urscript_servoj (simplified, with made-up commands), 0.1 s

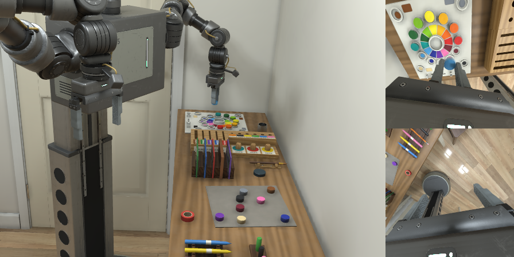R joints 147 54 -122 137 -78 33 167, 360 -349 406, 0 0 -100, 0 -100 0, 110. L joints 80 129 -109 114 -62 -4 -92, 45 648 138, 0 0 -100, 27 -96 0, 26. Torso joints 819. Base. Camera 1106 -1029 833, -53 75 -39, 81 59 5
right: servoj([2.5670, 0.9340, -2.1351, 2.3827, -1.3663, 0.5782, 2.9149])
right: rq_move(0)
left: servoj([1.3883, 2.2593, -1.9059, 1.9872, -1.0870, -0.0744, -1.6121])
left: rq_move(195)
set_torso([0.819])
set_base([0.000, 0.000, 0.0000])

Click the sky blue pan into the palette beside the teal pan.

right: servoj([2.5668, 0.9320, -2.1343, 2.3824, -1.3658, 0.5788, 2.9165])
left: servoj([1.4152, 2.2830, -1.9584, 1.8016, -1.0621, -0.0134, -1.7179])
left: rq_move(254)
set_base([0.000, 0.000, 0.0001])
